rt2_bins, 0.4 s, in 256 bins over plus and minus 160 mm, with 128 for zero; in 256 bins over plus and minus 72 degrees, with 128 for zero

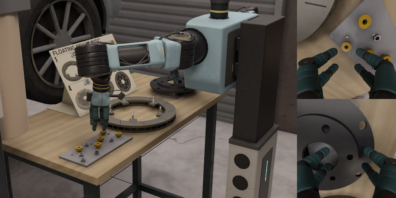R 382 -378 910, -7 -1 -100, -99 -7 7, 65, tips 18 -41 131, 19 41 131, -19 41 131, -19 -41 131. L 403 244 903, 7 8 -99, -75 66 0, 35, tips 19 26 131, 19 -25 131, -19 -25 131, -19 25 131. Base. Camera -565 1375 1546, 52 -78 -35, -84 -55 0

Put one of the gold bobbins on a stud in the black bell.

0 128 128 123 128 128 128 105 128 128 128 128 128 128 128 128 128 128 128 128 128 128 128 128 128 128 175 128 128 128 128 128 128 128 128 128 128 128 128 128 128 128
